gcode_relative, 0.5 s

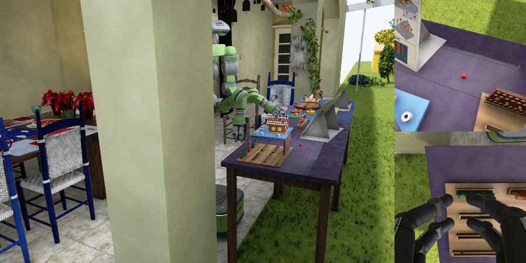R 404 -448 926, 0 0 -100, 0 100 0, 16, tips 18 -16 146, 18 16 147, -18 16 147, -18 -16 146. L 577 -81 990, 79 24 -56, 30 -95 2, 126, tips 18 99 127, 18 -101 130, -18 -101 130, -18 101 130. Base. Camera 972 -2005 1447, -46 84 -27, 88 47 -4

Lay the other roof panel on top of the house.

T1 G91 G1 X0.0 Y0.0 Z0.0 A0.0 B0.0 C0.0 S16.1
T2 G91 G1 X0.6 Y-101.1 Z-67.0 A2.9 B-7.5 C-12.8 S126.1
